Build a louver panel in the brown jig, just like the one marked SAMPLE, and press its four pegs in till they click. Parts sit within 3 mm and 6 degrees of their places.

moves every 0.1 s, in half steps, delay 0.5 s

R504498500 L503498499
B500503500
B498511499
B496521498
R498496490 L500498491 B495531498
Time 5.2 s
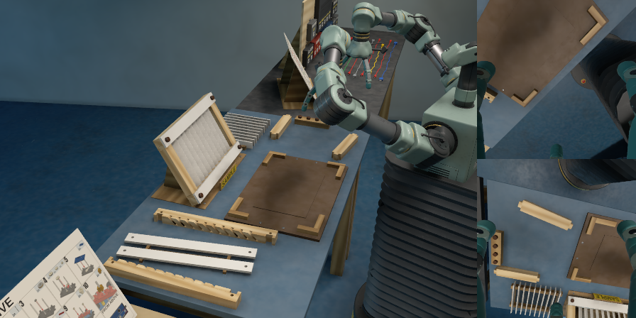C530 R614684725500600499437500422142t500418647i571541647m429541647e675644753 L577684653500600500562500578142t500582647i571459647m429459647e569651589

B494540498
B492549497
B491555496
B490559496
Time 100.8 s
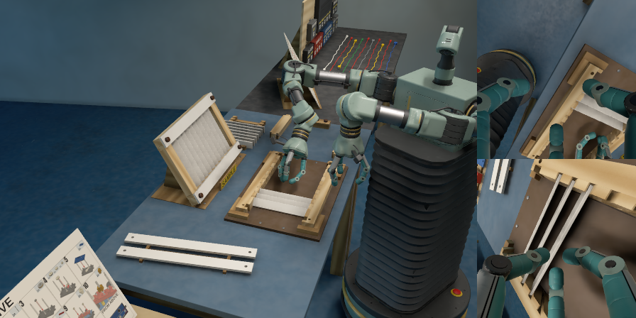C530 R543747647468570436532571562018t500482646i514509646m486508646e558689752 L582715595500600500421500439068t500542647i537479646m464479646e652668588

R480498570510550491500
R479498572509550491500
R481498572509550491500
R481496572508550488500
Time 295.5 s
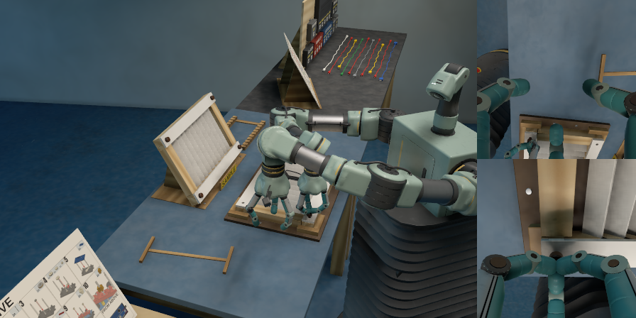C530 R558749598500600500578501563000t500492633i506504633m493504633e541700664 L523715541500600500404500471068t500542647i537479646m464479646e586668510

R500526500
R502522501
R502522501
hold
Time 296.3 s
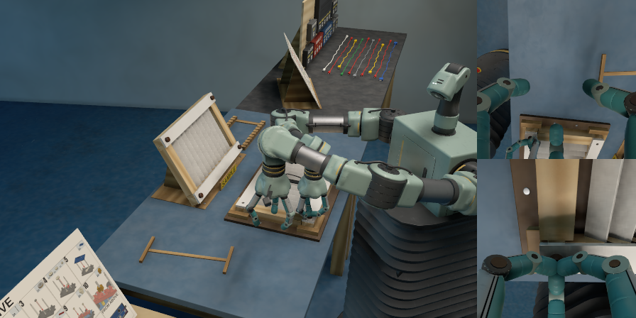C530 R558753597499600499578501563000t500493632i506505632m493504632e541702665 L523714541500600500404500471068t500542647i537479646m464479646e586668511

R502434521m506496496
R501444551t500499498i499498497m502499497
R501466581t500491499i508503499m493504499
R499486611t500485501i514507499m488507499
R495498629t500486501i513507501m488507501
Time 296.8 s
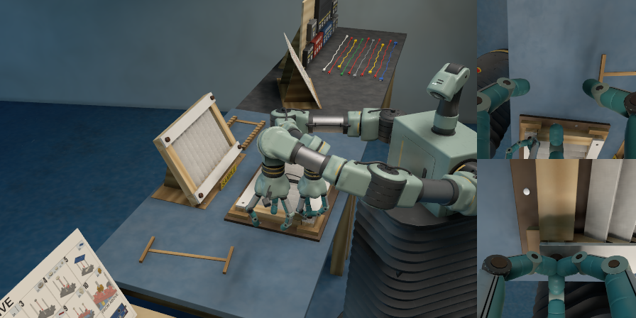C530 R558751598500600500578500563000t500493633i506505633m493504633e541700665 L523715541500600500404500471068t500542647i537479646m464479646e586668511

R495502640m492505501
R495504644
R497504645
R497502645
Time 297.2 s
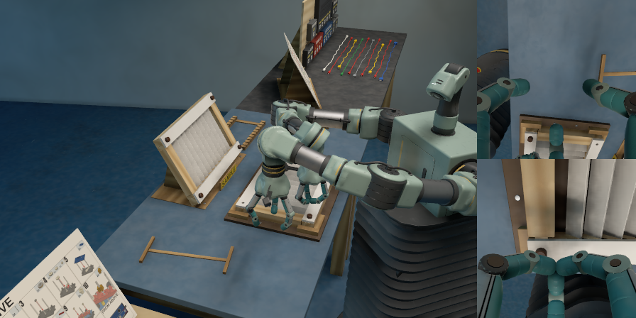C530 R558744608499600499578501563011t500485632i511506632m488506632e544696676 L523714541500600500404500471068t500542647i537479646m464479646e586668510

R497502643
R497502643
R497504643
R497504645
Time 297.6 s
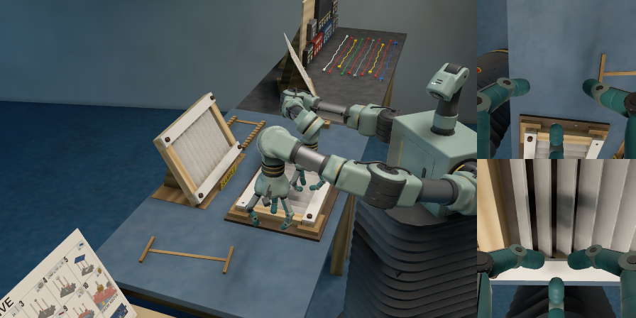C530 R557745631500600499578501563029t500477633i519511633m481511633e556695700 L523715541500600500404500471068t500542647i537479646m464479646e586668510

R497504645
R497502645
R501502645
R504502644
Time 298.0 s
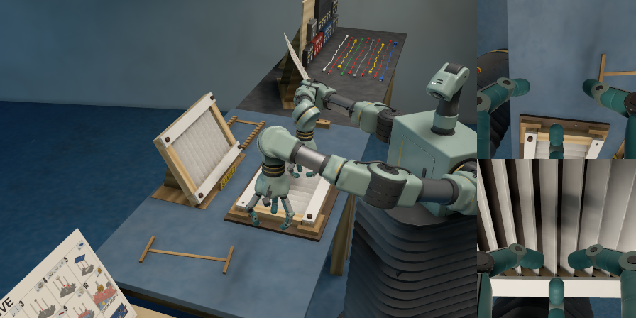C530 R557746654500600499578501563029t500477633i520511633m481511633e577695721 L523715541500600500404500471068t500542647i537479646m464479646e586668510

R510504645
R512504645e605494525
R516504645e601492519
R521504645e588496513
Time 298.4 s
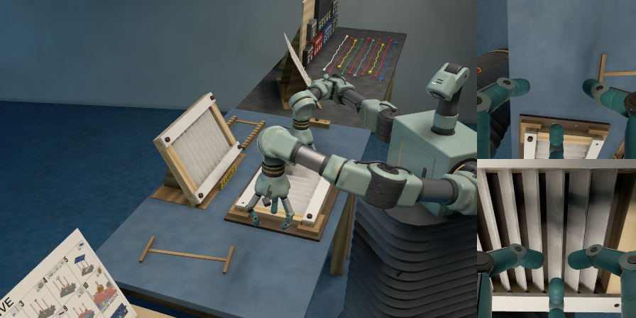C530 R556746674500600499578501563029t500477633i520511633m481511633e594695731 L523715541500600500404500471068t500542647i537479646m464479646e586668510

R525504645
R528504644
R533506642
R538504642
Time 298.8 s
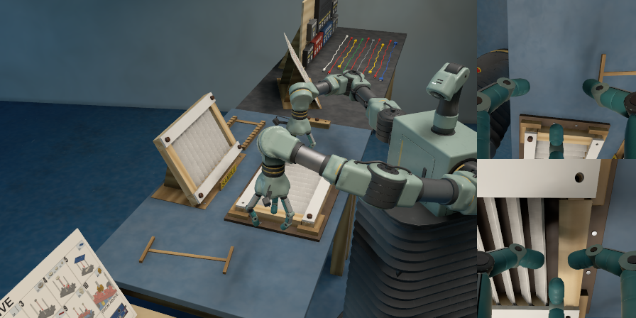C530 R557747697500600499578501563029t500477633i520511633m481511633e614694737 L523715541500600500404500471068t500542647i537479646m464479646e586668510

R541504639e551492499
R546504639
R548506638
R553506637
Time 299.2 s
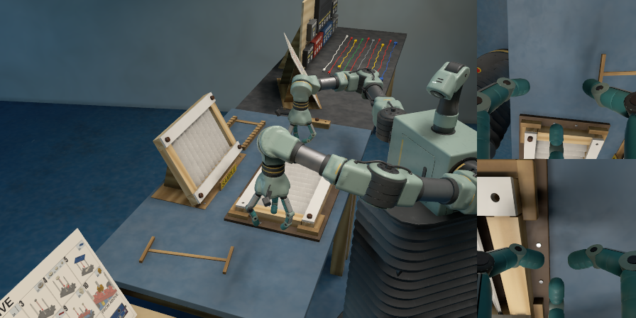C530 R561749720500600499578501563029t500477633i520511633m481511633e628693738 L523715541500600500404500471068t500542647i537479646m464479646e586668510

R556504634e516492498
R561504634e512494499
R561504632e503496499
R564504631e493498501
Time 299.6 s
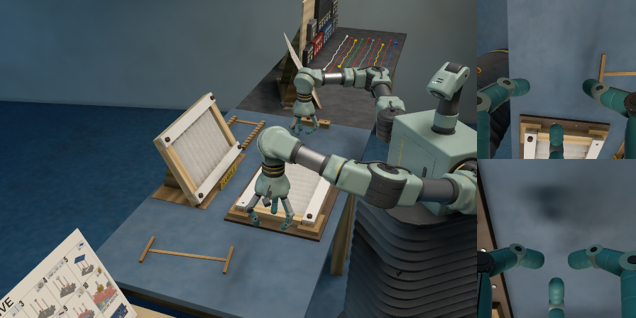C530 R569750745500600499578501563029t500477633i520511633m481511633e640690738 L523715541500600500404500471068t500542647i537479646m464479646e586668510

R561504628e479504504
R558504620
R551504602
R539502579
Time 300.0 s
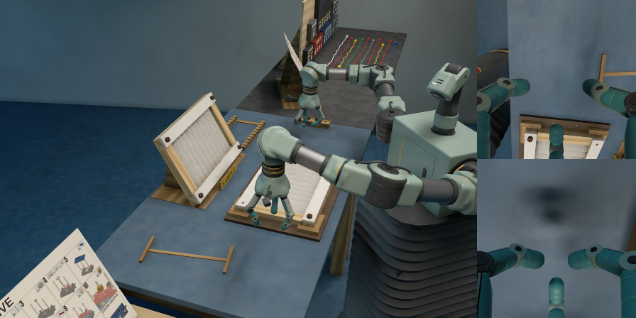C530 R577751763500600499578501563029t500477633i520511633m481511633e642689737 L523715541500600500404500471068t500542647i537479646m464479646e586668510

R526500549
R515498526
hold
hold
